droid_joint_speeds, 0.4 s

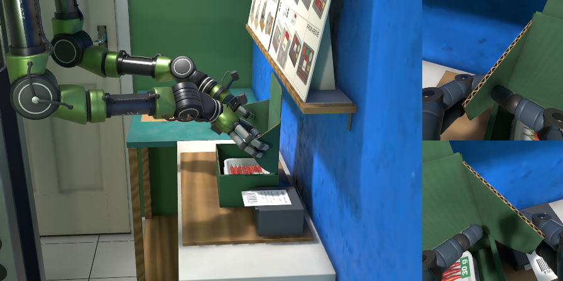R joints -14 -6 93 36 -29 73, 601 -109 194, 80 -18 -57, -22 -98 0, 36, tips 0 -19 145, 12 30 147, -12 36 147. L joints -14 -6 93 37 -30 72, 602 111 194, 80 18 -58, 21 -98 0, 2, tips 0 7 140, 12 -9 143, -12 -17 144. Torso joints 795. Base. Camera 395 -1361 724, 6 92 -38, 100 -6 0

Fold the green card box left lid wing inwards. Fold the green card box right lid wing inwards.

[0.04, -0.02, 0.02, 0.30, -0.16, -0.37, 0.78, 0.000, 0.015, 0.000, 0.000, 0.000, 0.000, 0.000, 0.000, 0.000, 0.04, -0.02, 0.02, 0.28, -0.16, -0.35, 1.00, 0.000, 0.007, 0.006, 0.000, -0.002, 0.002, 0.000, -0.009, 0.004, 0.000, 0.000, 0.000, 0.000]
